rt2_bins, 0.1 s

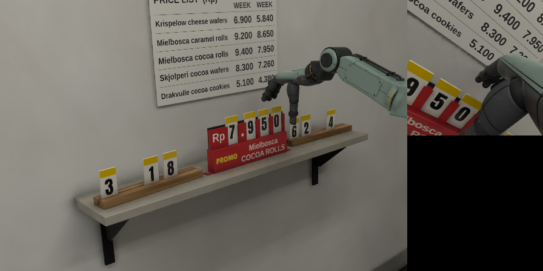R 620 -43 153, 43 -2 -90, 90 -9 43, 115, tips 20 -13 147, 27 125 149, 5 125 150, -16 126 145. Base. Camera -389 1028 428, 77 -59 -23, -61 -79 -6

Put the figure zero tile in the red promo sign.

0 125 121 139 128 128 128 1 128 128 128 128 128 128 128 128 128 128 128 128 128 128 128
